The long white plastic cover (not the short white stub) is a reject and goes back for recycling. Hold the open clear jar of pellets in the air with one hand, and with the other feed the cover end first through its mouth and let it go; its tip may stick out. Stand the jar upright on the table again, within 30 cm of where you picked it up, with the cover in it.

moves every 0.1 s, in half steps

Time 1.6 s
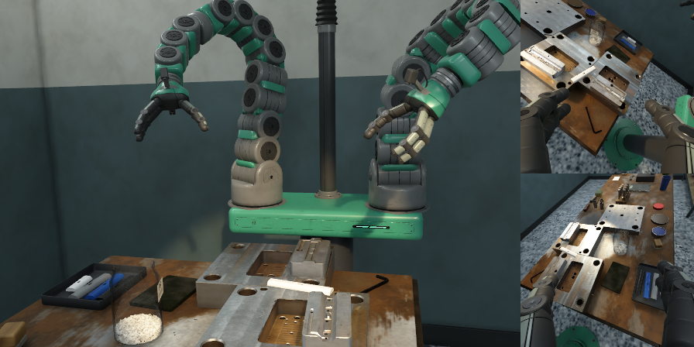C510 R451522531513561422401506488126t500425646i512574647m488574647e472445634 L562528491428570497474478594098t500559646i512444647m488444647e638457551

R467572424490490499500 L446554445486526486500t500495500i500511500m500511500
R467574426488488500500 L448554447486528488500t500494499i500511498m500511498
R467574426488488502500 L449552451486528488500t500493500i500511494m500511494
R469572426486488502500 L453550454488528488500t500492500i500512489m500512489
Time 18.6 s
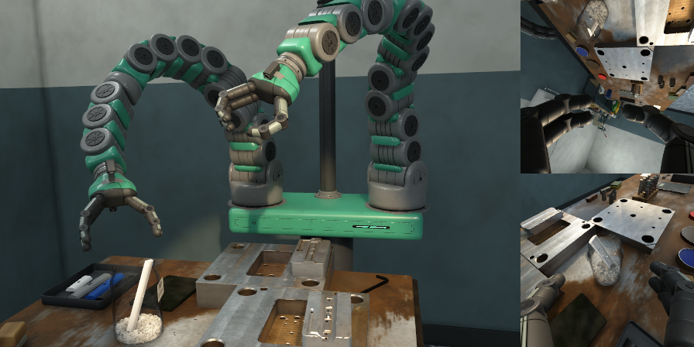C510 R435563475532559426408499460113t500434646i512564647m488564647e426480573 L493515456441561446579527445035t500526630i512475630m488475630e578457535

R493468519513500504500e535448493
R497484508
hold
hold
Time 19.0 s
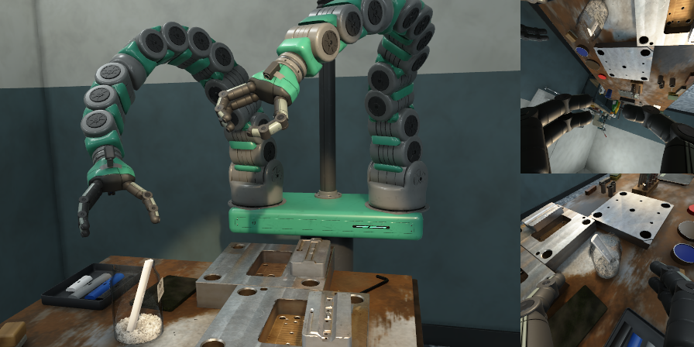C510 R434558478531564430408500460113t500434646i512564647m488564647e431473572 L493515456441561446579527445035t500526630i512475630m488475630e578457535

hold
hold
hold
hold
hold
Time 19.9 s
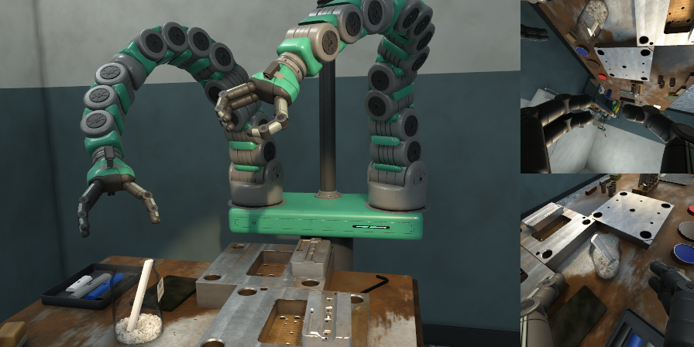C510 R434558478531564430408500460113t500434646i512564647m488564647e431473572 L493515456441561446579527445035t500526630i512475630m488475630e578457535

hold
hold
hold
hold
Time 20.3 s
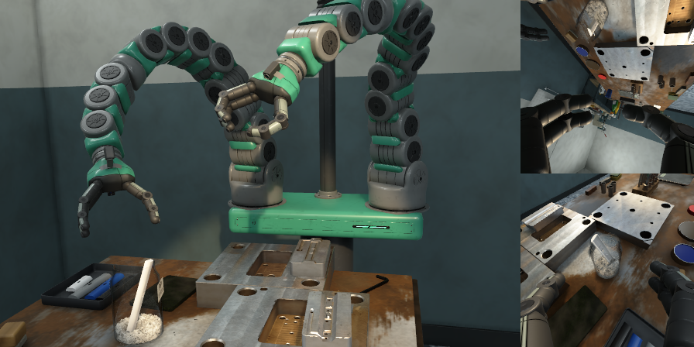C510 R434558478531564430408500460113t500434646i512564647m488564647e431473572 L493515456441561446579527445035t500526630i512475630m488475630e578457535

hold
hold
hold
hold
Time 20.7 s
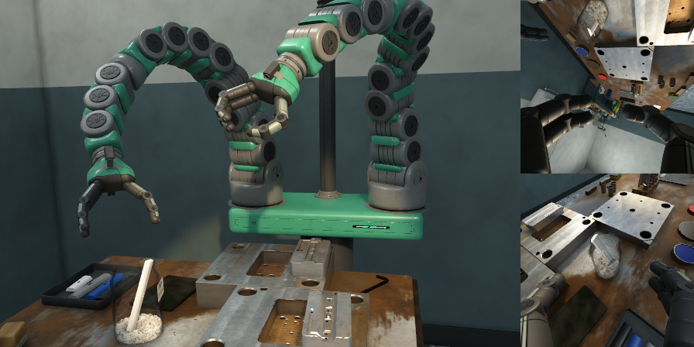C510 R434558478531564430408500460113t500434646i512564647m488564647e431473572 L493515456441561446579527445035t500526630i512475630m488475630e578457535

done
